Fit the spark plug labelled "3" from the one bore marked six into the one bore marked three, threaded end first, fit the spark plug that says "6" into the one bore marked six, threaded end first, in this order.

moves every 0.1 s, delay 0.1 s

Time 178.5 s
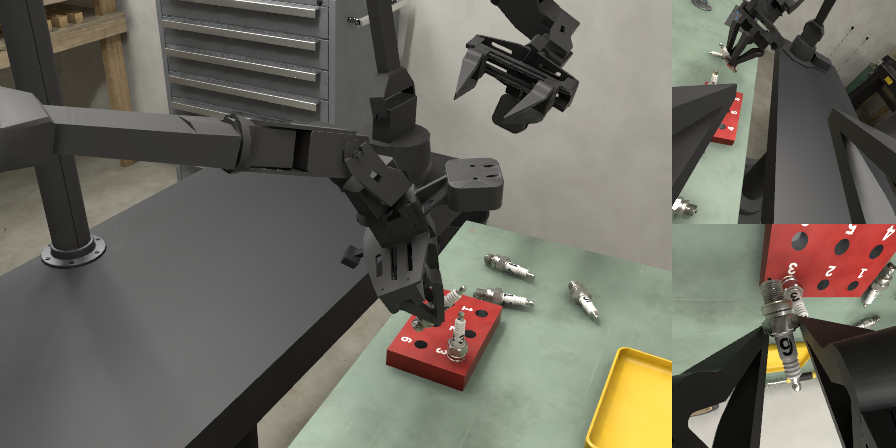C529 R531604393555583512506482598022 L545574447440528425420476555066

R493488523498490473500
R493500521496489475500
R493504519495489476500
R494506516494490477500
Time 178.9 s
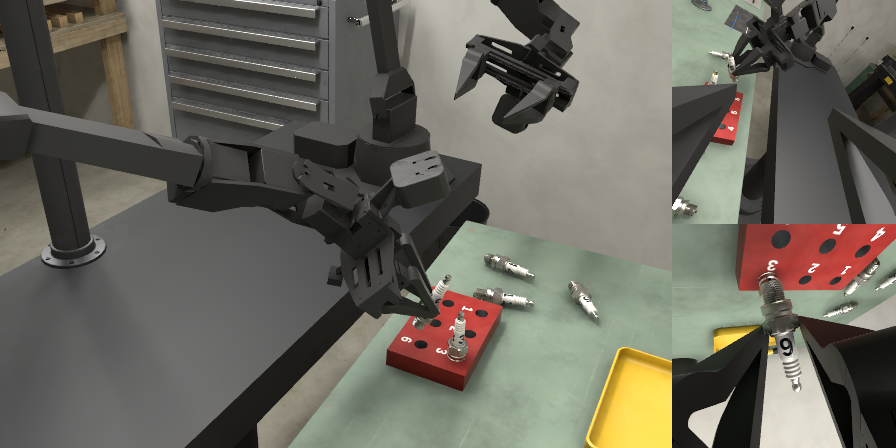C529 R529606399573567514495486599022 L545574447440528425420476555066

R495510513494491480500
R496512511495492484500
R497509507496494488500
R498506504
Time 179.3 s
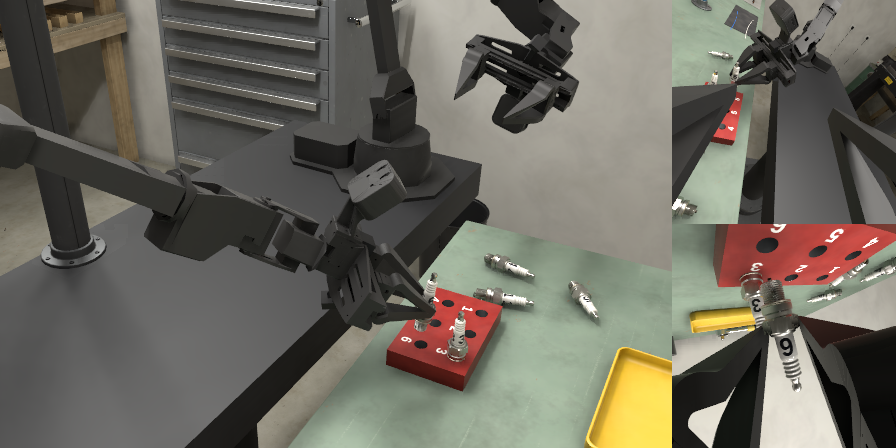C529 R528610403585550517485492598022 L545574447440528425420476555066

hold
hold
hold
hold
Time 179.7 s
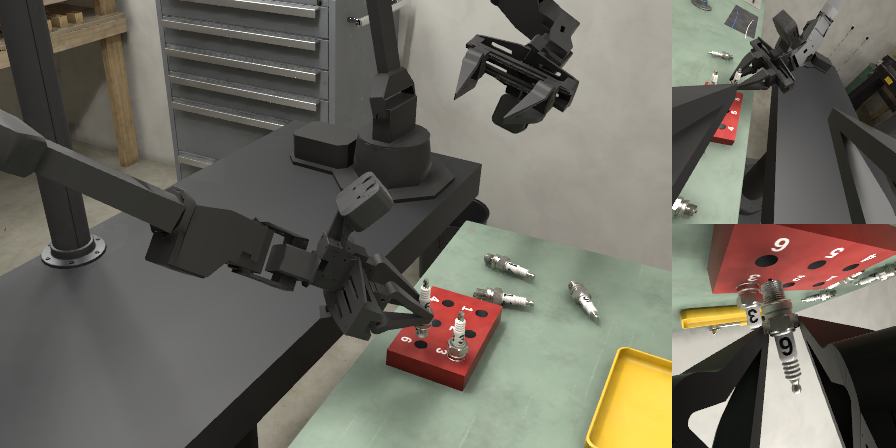C529 R527612404587546519481495598022 L545574447440528425420476555066

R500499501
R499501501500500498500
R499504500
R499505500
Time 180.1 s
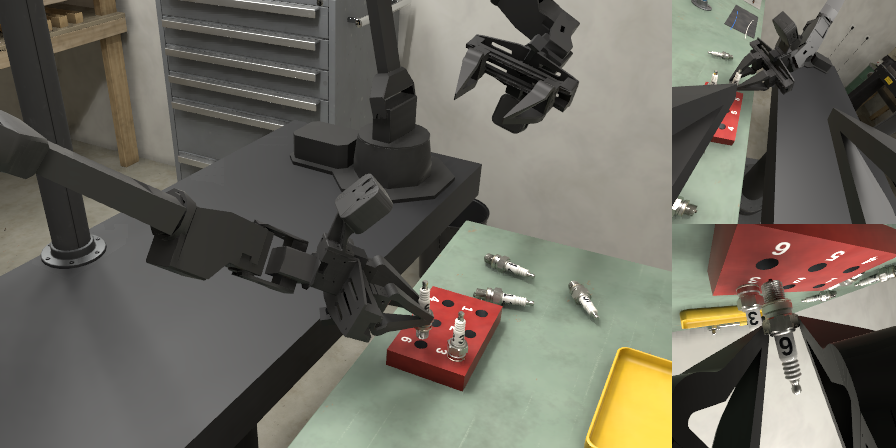C529 R527613404587546519481495598022 L545574447440528425420476555066

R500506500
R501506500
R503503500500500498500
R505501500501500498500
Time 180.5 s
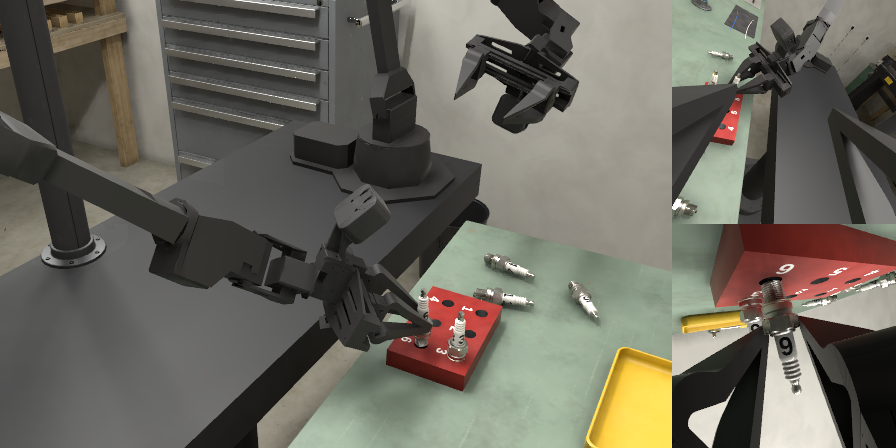C529 R527616404587545519481495598022 L545574447440528425420476555066

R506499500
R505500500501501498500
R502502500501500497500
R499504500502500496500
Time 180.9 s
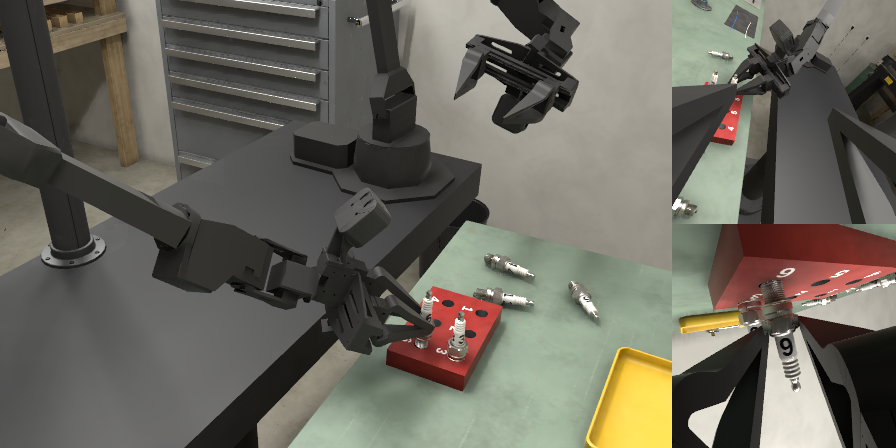C529 R528617404588544519481495598022 L545574447440528425420476555066

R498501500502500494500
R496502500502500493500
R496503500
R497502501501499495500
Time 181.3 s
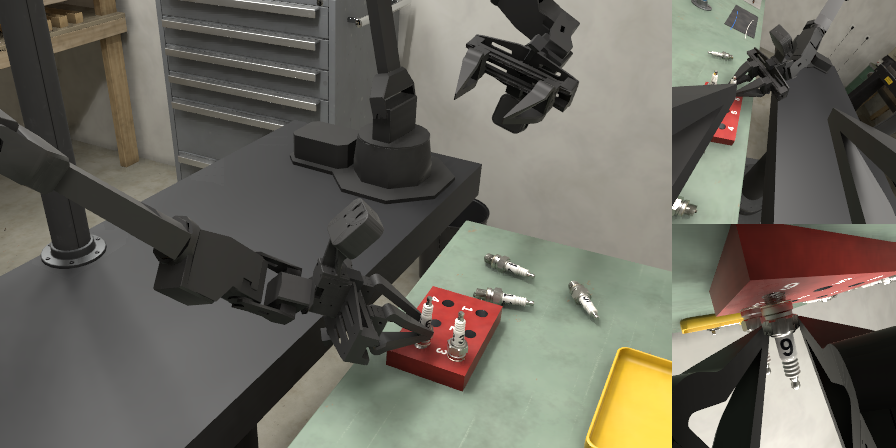C529 R528618403590539520481493598022 L545574447440528425420476555066

R498503501
R498503501
hold
hold
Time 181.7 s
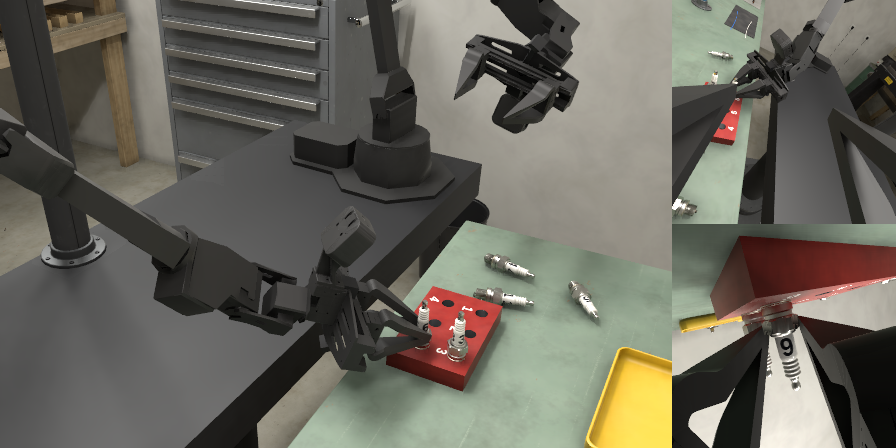C529 R527619403591536521480493598022 L545574447440528425420476555066

R499501501500500500516
hold
hold
R499498501
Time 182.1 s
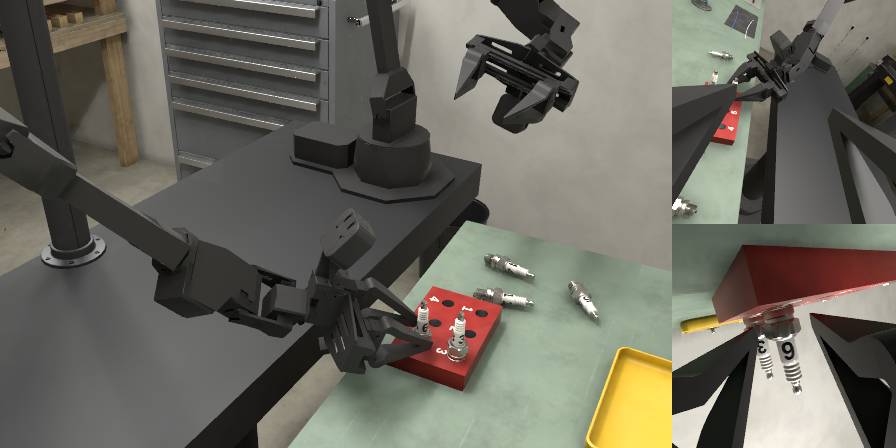C529 R527620403591537521481493598038 L545574447440528425420476555066

R498489501501499498500
R497473501502499496500
R491461500
R484451499
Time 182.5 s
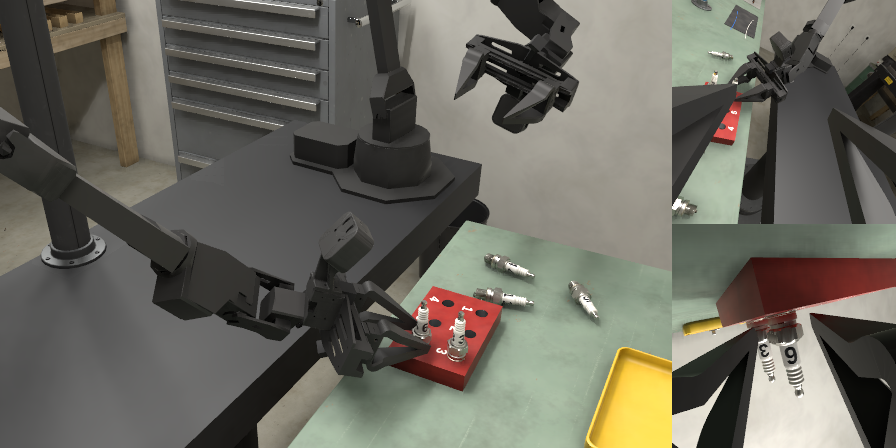C529 R526621403590537521480494598038 L545574447440528425420476555066

R476446496504500497500
R468447491503499501500
R464446486502499505500
R462444481501499508500
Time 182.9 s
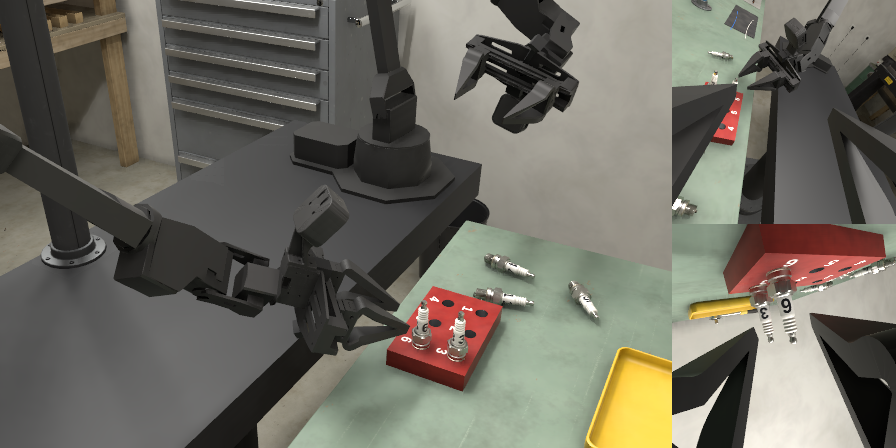C529 R519611401590539520480494598038 L545574447440528425420476555066

R465447481502499509500
R471454484503499507500
R479464489504500505500
hold
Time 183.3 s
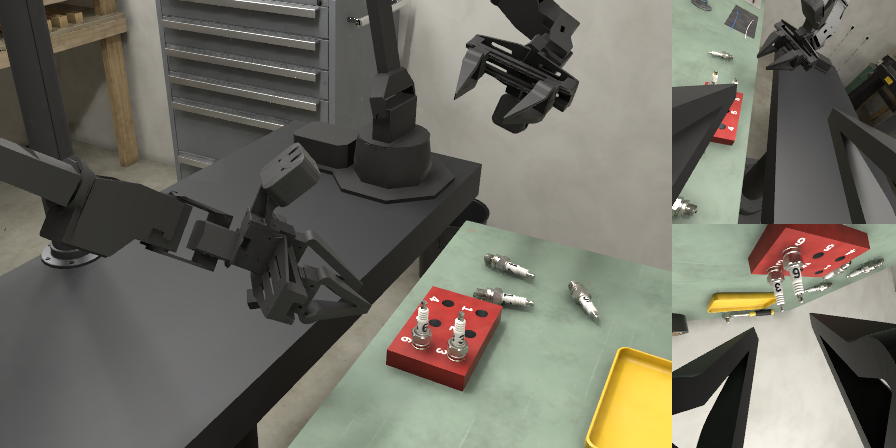C529 R509600395585549520480495598038 L545574447440528425420476555066

hold
hold
hold
hold
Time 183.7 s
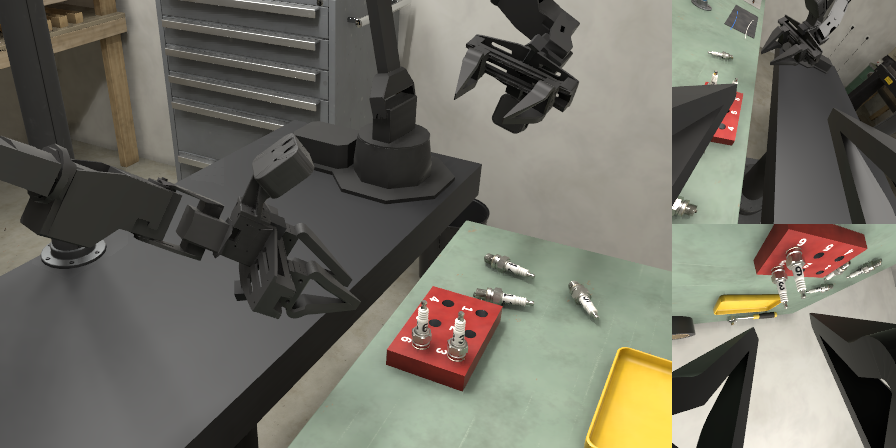C529 R507599394584551520481493598038 L545574447440528425420476555066

R498483501
hold
hold
hold
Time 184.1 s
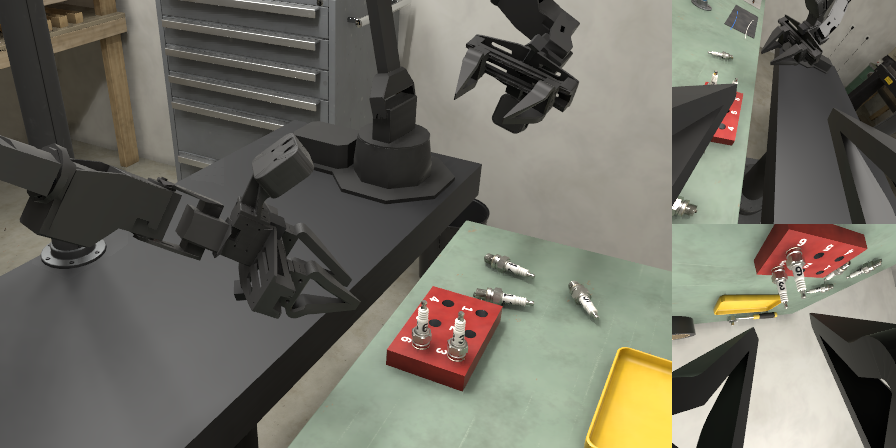C529 R507599393584551520481493598038 L545574447440528425420476555066

hold
hold
hold
hold
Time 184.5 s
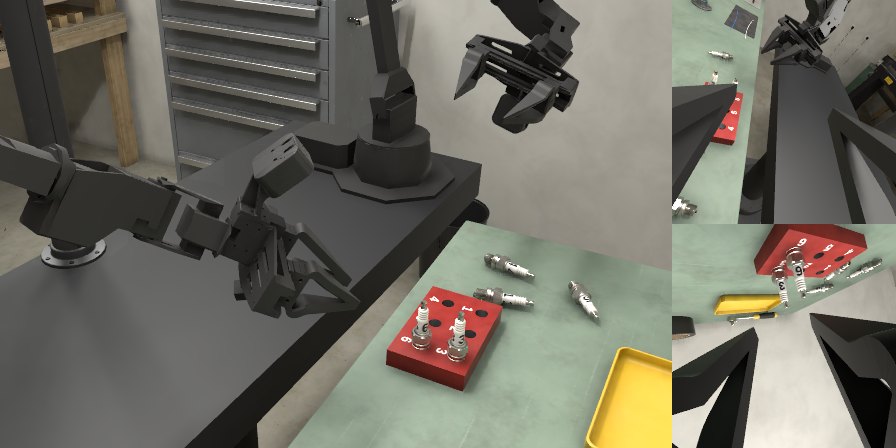C529 R507598393584551520481493598038 L545574447440528425420476555066

done
